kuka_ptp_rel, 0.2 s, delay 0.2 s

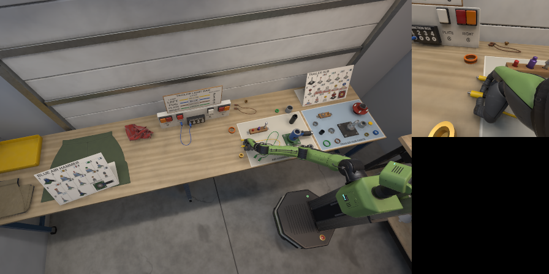R joints 18 39 74 -69 102, 552 -563 -4, 49 -4 -87, -12 -99 -2, 2, tips 18 34 105, 19 59 107, 6 44 69, -10 40 61. Torso joints 637. Base. Camera 963 127 1600, -7 -46 -89, -99 14 0

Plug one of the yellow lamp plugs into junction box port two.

PTP_REL {A1 0.06, A2 0.66, A3 2.00, A4 -2.17, A5 0.04}
GRIP(0.0)
SET_thumb({thumb_x 1.4, thumb_y 7.1, thumb_z -3.9})
SET_index({index_x 1.6, index_y -6.5, index_z -3.8})
SET_middle({middle_x 0.0, middle_y 0.0, middle_z -0.9})
SET_ring({ring_x 0.0, ring_y 0.5, ring_z -1.0})
